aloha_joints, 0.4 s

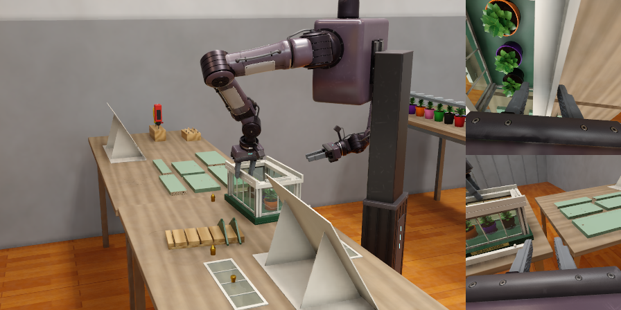R joints 6 69 -99 92 64 23 57, 294 -277 140, 78 56 -26, 59 -81 0, 34. L joints 80 41 -124 113 -34 -31 -67, 397 99 150, 27 -21 -94, 59 81 -1, 45. Torso joints 923. Base. Camera -582 1760 732, 51 -82 -26, -85 -52 -1
[1.402, 0.710, -2.162, 1.977, -0.600, -0.538, -1.172, 0.41, 0.107, 1.212, -1.730, 1.605, 1.111, 0.405, 0.989, 0.31, 0.923, 0.000, 0.000, 0.000]

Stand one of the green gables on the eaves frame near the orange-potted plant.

[1.427, 0.724, -2.148, 2.007, -0.637, -0.535, -1.149, 0.42, 0.107, 1.213, -1.730, 1.606, 1.111, 0.405, 0.989, 0.31, 0.923, 0.000, 0.000, 0.000]
